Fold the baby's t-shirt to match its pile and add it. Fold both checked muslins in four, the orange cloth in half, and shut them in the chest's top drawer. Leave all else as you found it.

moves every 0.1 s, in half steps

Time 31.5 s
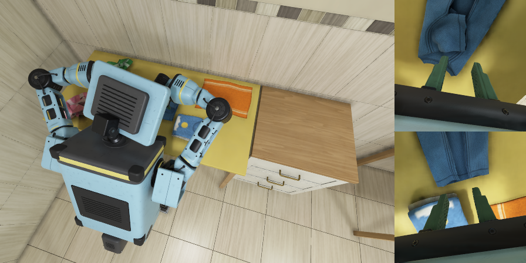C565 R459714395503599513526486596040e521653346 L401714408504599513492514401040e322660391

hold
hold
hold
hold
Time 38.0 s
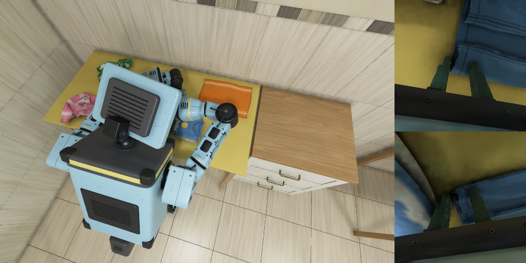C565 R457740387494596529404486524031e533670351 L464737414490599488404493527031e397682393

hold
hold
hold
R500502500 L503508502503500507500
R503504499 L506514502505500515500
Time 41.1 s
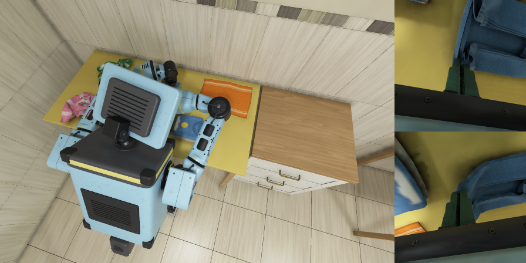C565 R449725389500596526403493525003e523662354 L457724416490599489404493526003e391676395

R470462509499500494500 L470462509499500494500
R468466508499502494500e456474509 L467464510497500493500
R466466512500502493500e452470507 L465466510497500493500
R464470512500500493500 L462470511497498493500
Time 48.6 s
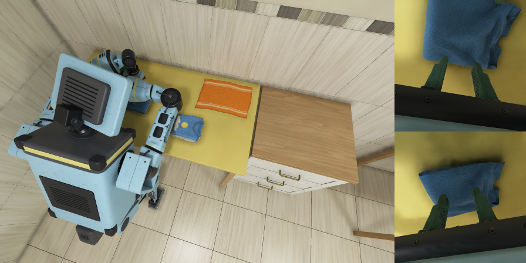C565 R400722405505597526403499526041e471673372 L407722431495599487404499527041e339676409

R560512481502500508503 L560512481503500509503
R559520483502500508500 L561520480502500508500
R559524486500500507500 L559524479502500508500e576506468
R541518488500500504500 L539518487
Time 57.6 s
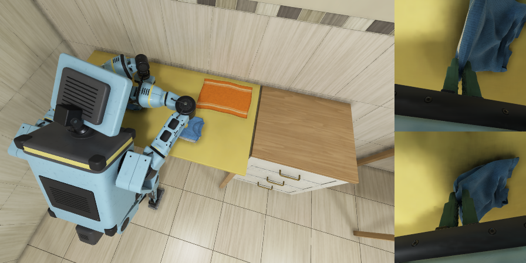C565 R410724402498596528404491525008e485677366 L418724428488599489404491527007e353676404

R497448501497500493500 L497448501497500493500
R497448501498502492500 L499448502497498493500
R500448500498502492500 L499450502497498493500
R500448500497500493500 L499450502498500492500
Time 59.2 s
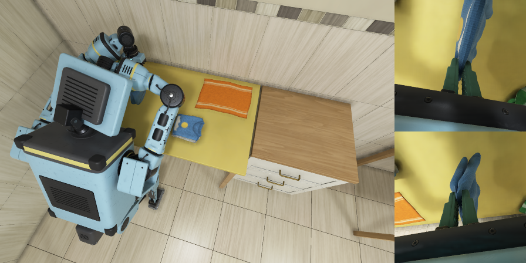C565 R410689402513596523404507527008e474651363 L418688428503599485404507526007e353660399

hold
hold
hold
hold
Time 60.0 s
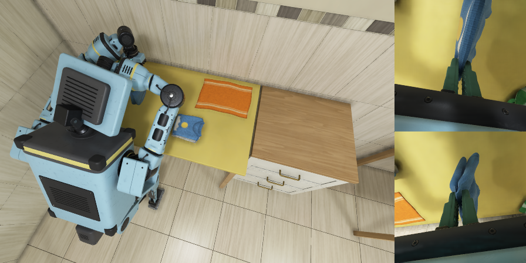C565 R410689402513596523404507527008e474651363 L418688428503599485404507526007e353660399

hold
hold
hold
hold
B499498500
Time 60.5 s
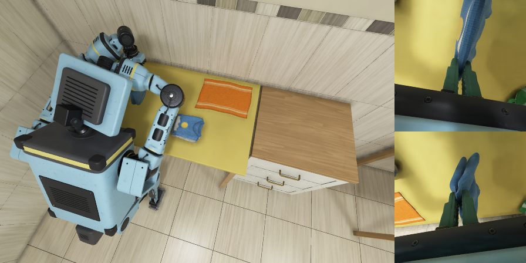C565 R410689402513596523404507527008e474651363 L418688428503599485404507526007e353660399

B499494500
R501498498 B498491500
B497488500
B497485500
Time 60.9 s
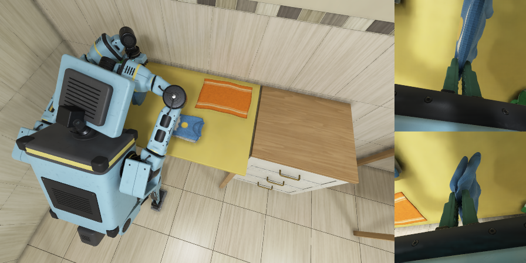C565 R413689400513596523404507527008e477651361 L421689426503599485404507526007e356660397

B496482500
B495480500
B495477500
B495475500
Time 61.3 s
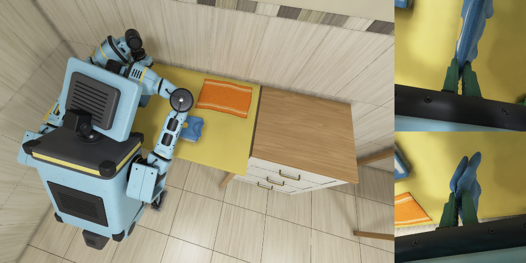C565 R421689396513596523404507527008e485651357 L429688422503599485404507526007e364660393

B494472500
B493470500
B493468500
B492467500
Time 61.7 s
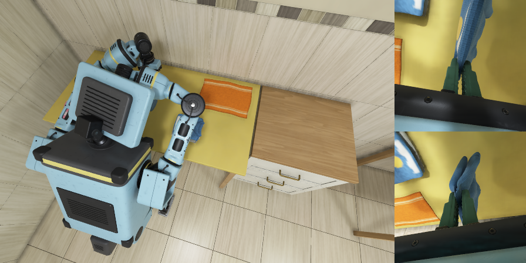C565 R433689390513596523404507527008e497651351 L441688416503599485404507526007e376660387

B492466500
B492464500
B492462500
B491462500
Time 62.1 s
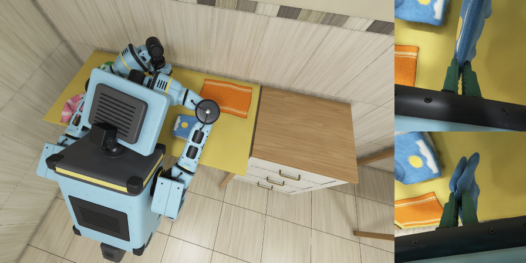C565 R448689382513596523404507527008e511651343 L455688408503599485404507526007e391660380

R500500500 B491461500
B491462499
B491461499
B492461500
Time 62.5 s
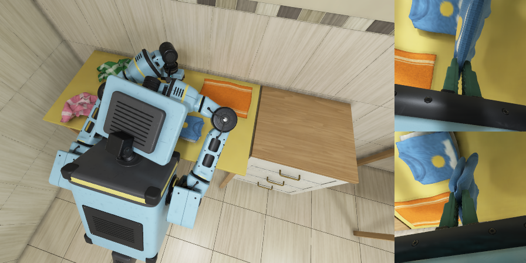C565 R463689374513596523404507527008e527651335 L471688400503599485404507526007e406660371

B492462500
B492463500
B492464500
B492465500
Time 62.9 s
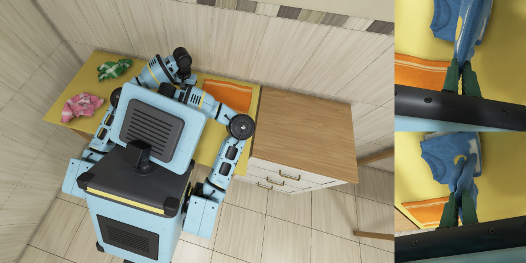C565 R478689366513596523404507527008e542651327 L486688392503599485404507526007e421660364

B492466500
B493468500
B493470500
B493472500
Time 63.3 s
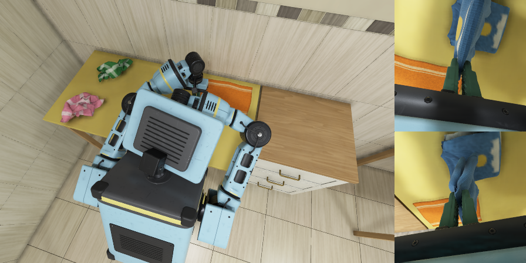C565 R491689359513596523404507527008e555651320 L499688385503599485404507526007e435660357

B494474500
B495477500
B496479500
B496482500
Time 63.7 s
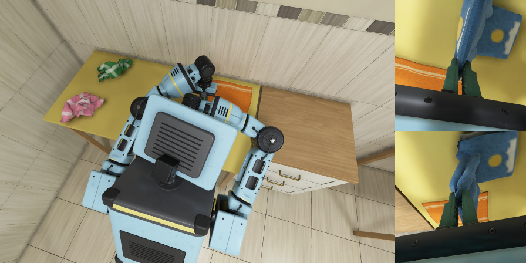C565 R501689354513596523404507527008e564651315 L509688380503599485404507526007e444660352

B496485500
B497488500
B498491500
B499494500
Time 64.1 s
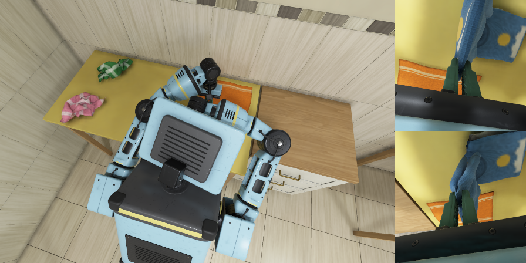C565 R506689351513596523404507527008e569651312 L514688377503599485404507526007e449660349

hold
hold
hold
hold
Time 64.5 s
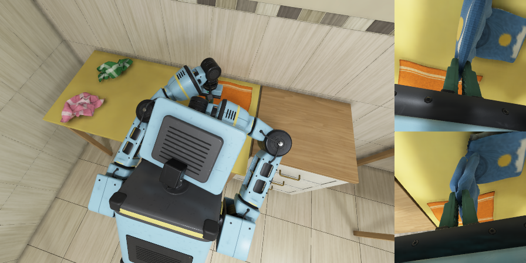C565 R506689351513596523404507527008e570651312 L514688377503599485404507526007e450660349

hold
hold
hold
hold
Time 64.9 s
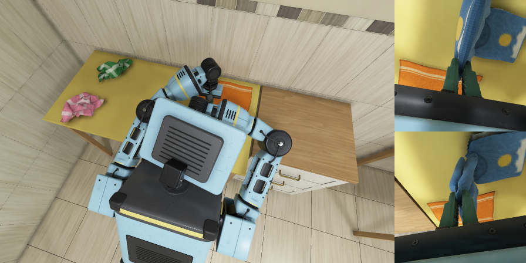C565 R506689351513596523404507527008e570651312 L514688377503599485404507526007e450660349

R500500500 L500500500
hold
hold
hold
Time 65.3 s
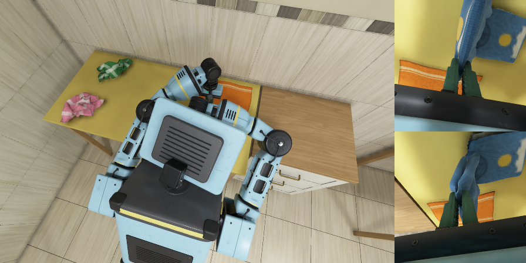C565 R506689351513596523404507527008e570651312 L514688377503599485404507526007e450660349

hold
hold
hold
hold
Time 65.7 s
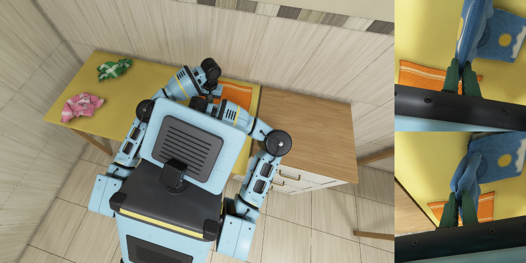C565 R506689351513596523404507527008e570651312 L514688377503599485404507526007e450660349

hold
hold
hold
hold
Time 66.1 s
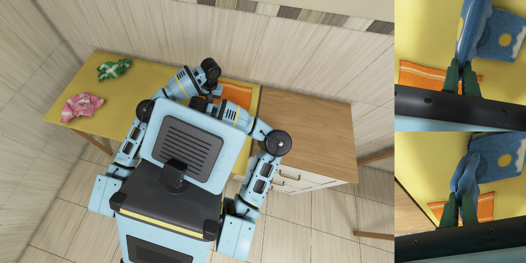C565 R506689351513596523404507527008e570651312 L514688377503599485404507526007e449660349

hold
R515500495498502489500 L514502497498500489500
R527502491495502478500 L526504493493498478500
R527506491493504474500 L526506493493498474500
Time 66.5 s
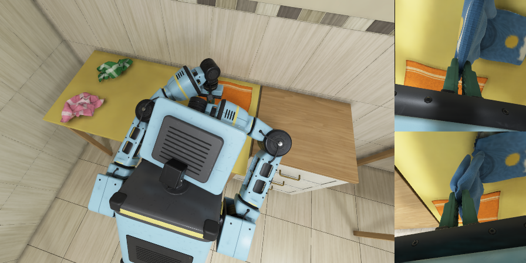C565 R510689350521595521405515528008e569650312 L517689376511598482404515525007e448662350

R523510494491504473500 L520508494493498474500
R519512496493504474500e472478499 L517510496491498473500
R514514497495504475500e471470493 L512512496493498474500
R507518497495502482500e474484500 L507518497496498481500
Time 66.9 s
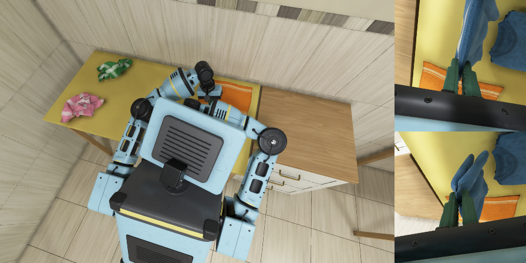C565 R514692349540590516411534529008e563646312 L521691375529593478409534523007e440667355

R498524499496502488500 L500524500496498488500
R496530502498502492500 L496530502497498491500
R492534502497500493500 L491534503498500492500
R493522500 L492522502
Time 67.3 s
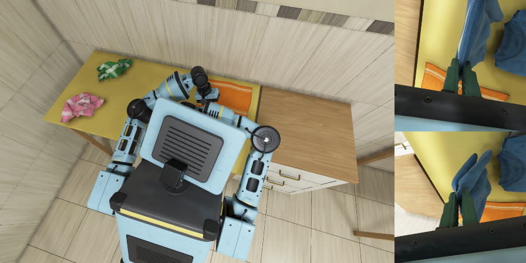C565 R513698349546588513414541529008e559648314 L520698375537590476412542521007e433674358

R497506501501500498500 L497506501
hold
hold
hold
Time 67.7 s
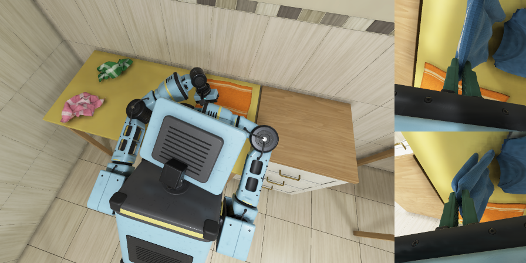C565 R513699349547587513414542529008e559648315 L520699375537590476412542521007e433674359

hold
hold
hold
hold
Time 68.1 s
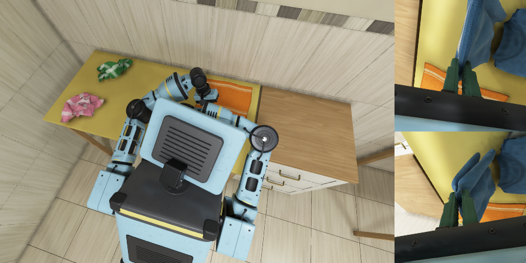C565 R513699349547587513414542529008e559648315 L520699375537590476412542521007e433674359

hold
hold
hold
hold
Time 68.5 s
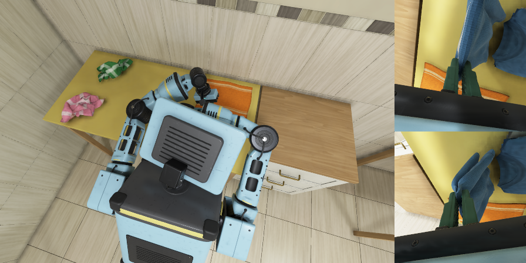C565 R513699349547587513414542529008e559648315 L520699375537590476412542521007e433674359

hold
hold
hold
hold
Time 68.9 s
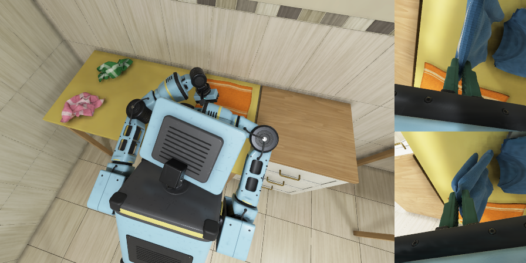C565 R513699349547587513414542529008e559648315 L520699375537590476412542521007e433674359

hold
hold
hold
hold
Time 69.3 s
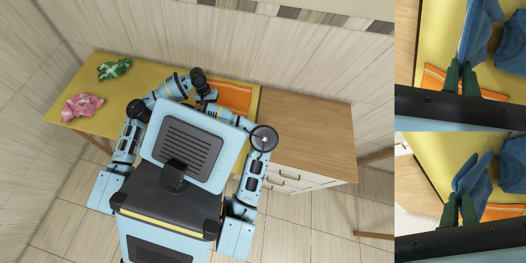C565 R513699349547587513414542529008e559648315 L520699375537590476412542521007e433674359

hold
hold
hold
hold
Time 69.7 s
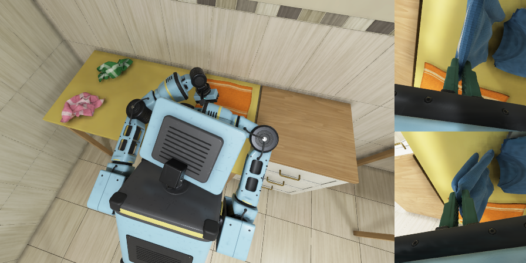C565 R513699349547587513414542529008e559648315 L520699375537590476412542521007e433674359

hold
hold
hold
hold
R494512501 L494512501e489500502
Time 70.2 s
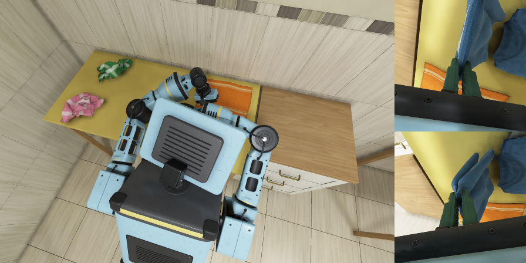C565 R513699349547587513414542529008e559648315 L520699375537590476412542521007e433674359

R486522503 L488522504
R477520506499500502500 L476518508500500500500
R471512508501500503500 L471510508501500503500
R480504506501500503500 L482504505
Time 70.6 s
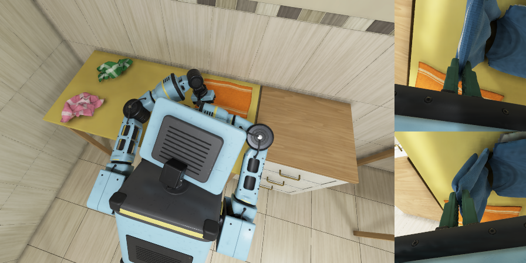C565 R508703351546588513414541529008e555650317 L515702377536590476411541521007e428676360

L494502501
hold
hold
hold
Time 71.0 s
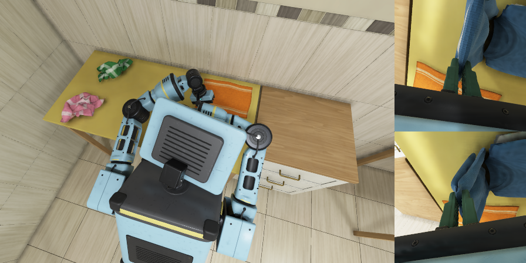C565 R507703351545588513413540529008e554650317 L514703377535590476411540522007e427676360

hold
hold
hold
hold
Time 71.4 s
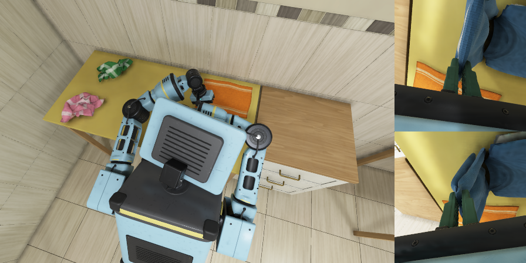C565 R507703351545588513413540529008e554650317 L514703377535590476411540521007e427676360

B500504500
B500511500
B500518499
B500525499
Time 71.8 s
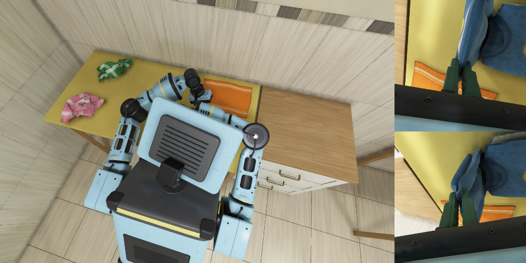C565 R504703352545588513413540529008e551650318 L511703378535591476411540522007e424676361

B500529499
B500529499
B500526499
B500521500
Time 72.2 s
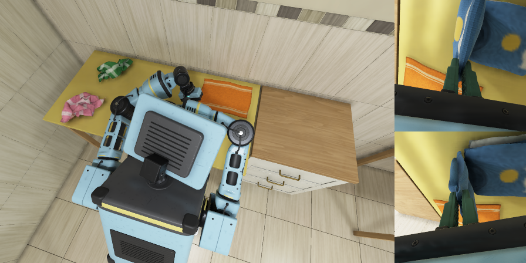C565 R492703355546588513413540530008e539650321 L499703381536590476411541522007e412676364

B500514500
hold
hold
hold
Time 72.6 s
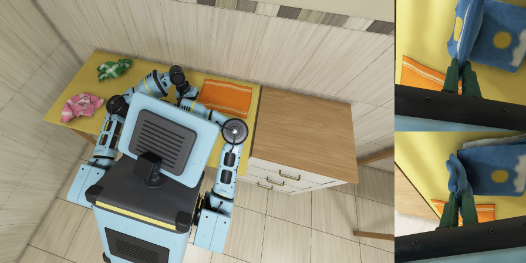C565 R488703356546588513413540530008e535650322 L495703382536590476411541522007e408676365

B500501500
hold
hold
hold
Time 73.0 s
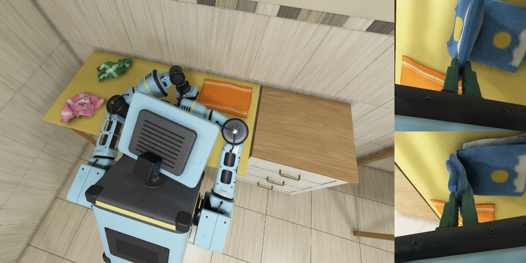C565 R488703356546588513413540530008e535650322 L495703382535590476411541522007e408676365

hold
hold
hold
R489512502 L489512502
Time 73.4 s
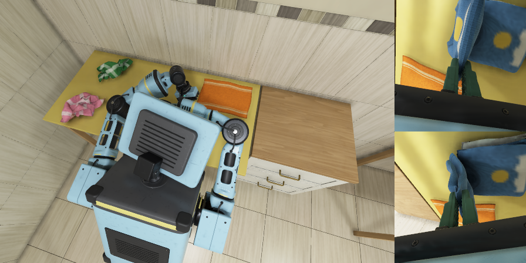C565 R488703356545588513413540530008e535650322 L495703382535590476411541522007e408676365

R480526506 L480524506
R474530507 L473530509
R475530505 L474530507
R477530506 L477530506
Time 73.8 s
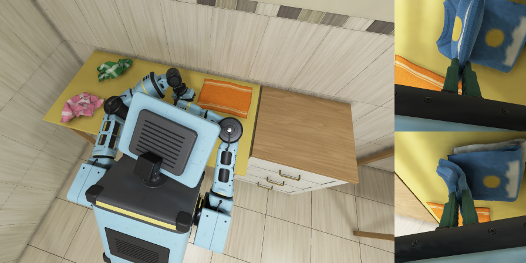C565 R483709357546588513413540530008e530653325 L490709383536590476411541522007e402680367

R477530506 L477530506
R475530505500498500500 L477530506
R477530506 L477530506500498500500
R477530506 L477528506
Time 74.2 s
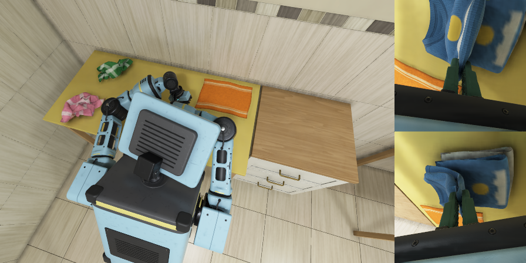C565 R478716359546588513413540529008e525657327 L485715385535590476411540521007e397684367

R477530506 L477530506e476510501
R478530505 L480532506
R480532506 L480530506
R480532506 L480532506
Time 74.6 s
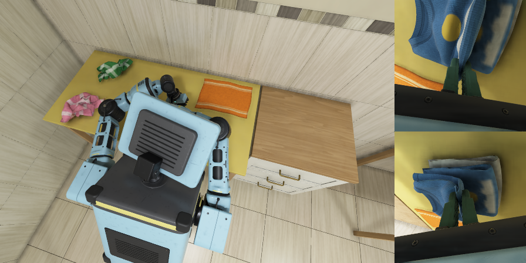C565 R473723360546588513413540529008e520661329 L480722386535591477411540521007e392687367

R482530505 L481530507
R489520502 L489520502
R497506501
hold
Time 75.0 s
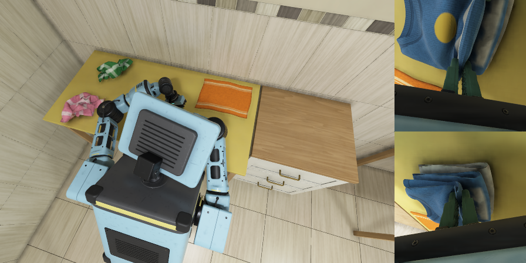C565 R470727361545588513413540529008e517664330 L478726387536590476411541521007e389690367

hold
R491504503502500504500 L491504503501500503500
R482506505503500507500e501512503 L482508505502500508500
R478508505502498508500e498522506 L480510506503502509500
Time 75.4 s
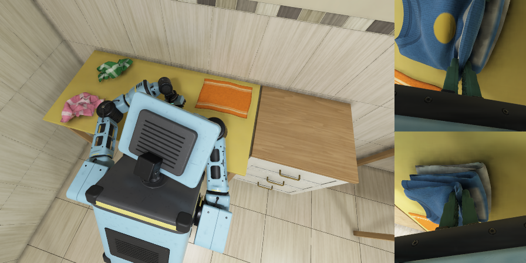C565 R469727361543589515412538529008e517665330 L476727387533591477410538521007e389690367

R481510504502498508500e503524507 L482510505502502508500
R489508502501500506500 L488508504500500507500
R496504502501500503500 L493508503
hold
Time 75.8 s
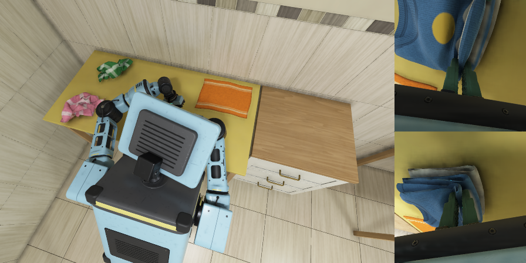C565 R466728362540590516411534529008e517668331 L474727388530593478409535522008e388689367

hold
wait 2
R493502503500500507514 L491506503502500508514
R488500504501498513526 L485504505503500514526
R482498505504498517500 L483500504505502518500
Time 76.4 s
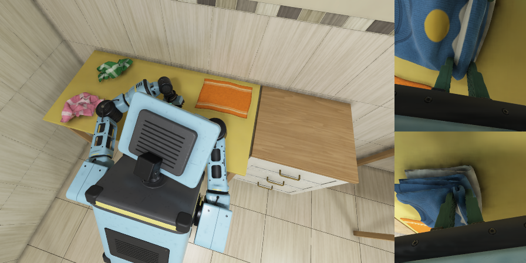C565 R465728362535592516409530529025e519668331 L472728389525594478407530523031e389688367

R481492504505498518515 L482490505505502518509
R481480504507496519500 L482480505507502519500
R482470505506496520500 L482470505507502522500
R488456504505498522500 L488456504506502523500e533454497
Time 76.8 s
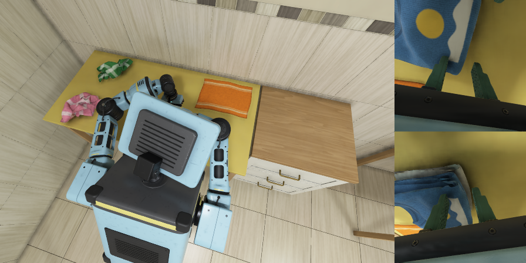C565 R461724363522595521405515528040e523667331 L468724390511598483404515525040e393683367

R494450501506498520500 L493448503506502520500e534450496
R499466502504498512500 L500466500504500512500
R500488500 L500490500
hold
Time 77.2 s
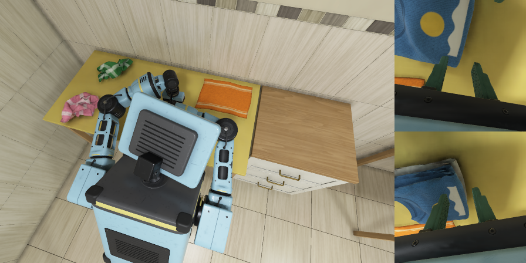C565 R460717364512596524404505527040e528665330 L467717390501599486403505526040e397676366

hold
R511496498499500502504 L488490500502486501504
R519492496496500502507 L476482501502470504508
R522490495 L472478503502464504500
